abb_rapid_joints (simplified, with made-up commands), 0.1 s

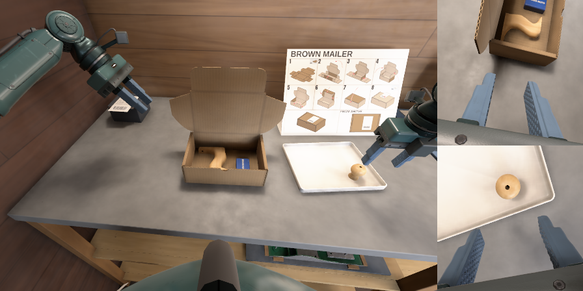R joints 93 78 -91 107 87 -85 35, 433 -402 125, 13 -1 -99, -10 -100 0, 62. L joints 80 40 -59 68 107 -93 -63, 564 199 205, -2 -60 -80, -100 4 0, 34. Torso joints 402. Base. Head 0 43. Camera 112 0 475, 73 0 -68, 0 -100 0
T_ROB_R: MoveAbsJ [92.9,78.3,-90.8,107.3,86.9,-85.3,34.7], v10, fine, tool0;
T_ROB_R: g_MoveTo 62.0;
T_ROB_L: MoveAbsJ [79.6,40.0,-59.2,67.6,106.7,-93.4,-63.1], v10, fine, tool0;
T_ROB_L: g_MoveTo 34.0;
Set_torso [402.1];
Set_base [0.0,0.0,0.0];
Set_head [0.0,43.1];

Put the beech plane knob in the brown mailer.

T_ROB_R: MoveAbsJ [91.4,75.5,-91.4,103.2,86.1,-83.4,33.4], v200, fine, tool0;
T_ROB_L: MoveAbsJ [79.6,39.8,-59.2,67.3,106.7,-93.5,-63.2], v20, fine, tool0;
Set_base [0.0,-0.1,0.0];
